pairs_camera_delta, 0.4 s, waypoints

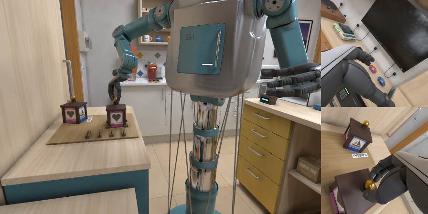R -241 -48 1032, -2 97 25, -73 -18 66, 30, tips 15 24 124, 24 69 126, 7 69 125. L 254 -63 445, -91 4 40, 36 -39 85, 96, tips 15 12 123, 21 -106 124, 4 -106 125. Base. Camera 375, 1 -97 -25

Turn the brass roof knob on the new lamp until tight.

R: position x=+0 y=+0 z=+0 rotation rx=+0.0 ry=+0.2 rz=+0.1 grip=-26 thumb thumb_x=+1 thumb_y=+15 thumb_z=-3 index index_x=-1 index_y=-13 index_z=-2 middle middle_x=-1 middle_y=-10 middle_z=-3
